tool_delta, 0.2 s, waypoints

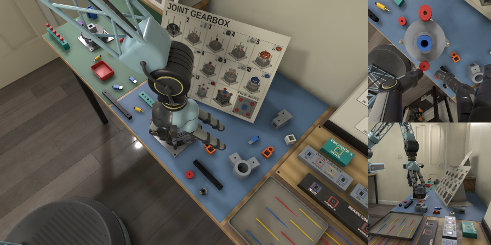R -32 626 327, 0 100 0, 100 0 -4, 28, tips 0 -28 176, 30 124 157, 0 24 178, -30 124 157. Camera 746, -2 86 52, 100 2 0

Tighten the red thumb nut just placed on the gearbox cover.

R524500499500500500502t500500500i500500500m500501500r500500500
